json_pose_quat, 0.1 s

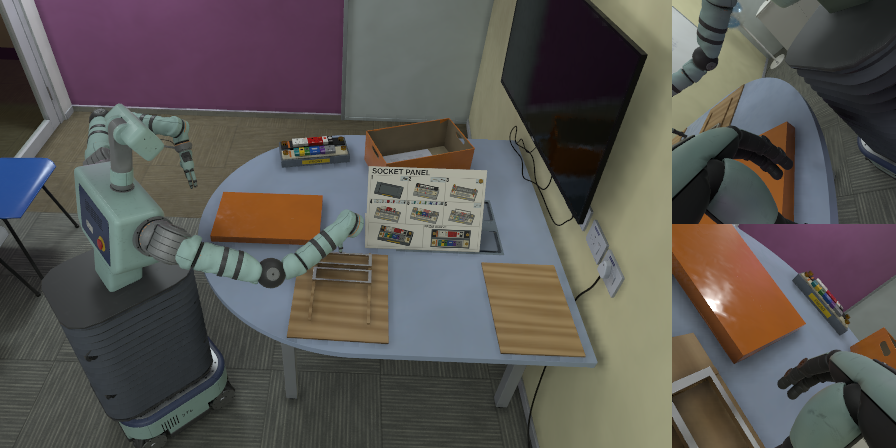R 628 -364 101, 0 1 -100, 49 87 1, 66, tips 13 0 105, 20 78 105, 5 79 106. L 377 221 130, 0 0 -100, 17 99 0, 54, tips 13 -6 104, 20 -72 106, 5 -73 105. Base. Camera -235 -1363 1419, 47 56 -68, 77 -64 2
{"right": {"position": [0.628, -0.364, 0.101], "rotation": [0.000, 0.255, 0.967, 0.005], "gripper": 0.066, "thumb": [0.013, 0.000, 0.105], "index": [0.020, 0.078, 0.105], "middle": [0.005, 0.079, 0.106]}, "left": {"position": [0.377, 0.221, 0.130], "rotation": [0.001, 0.086, 0.996, -0.002], "gripper": 0.054, "thumb": [0.013, -0.006, 0.104], "index": [0.020, -0.072, 0.106], "middle": [0.005, -0.073, 0.105]}, "base": [0.000, 0.000, 0.000]}

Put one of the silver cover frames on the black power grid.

{"right": {"position": [0.621, -0.378, 0.100], "rotation": [0.000, 0.276, 0.961, 0.005], "index": [0.020, 0.079, 0.105]}, "left": {"rotation": [0.000, 0.086, 0.996, -0.002], "gripper": 0.053, "middle": [0.006, -0.073, 0.105]}}
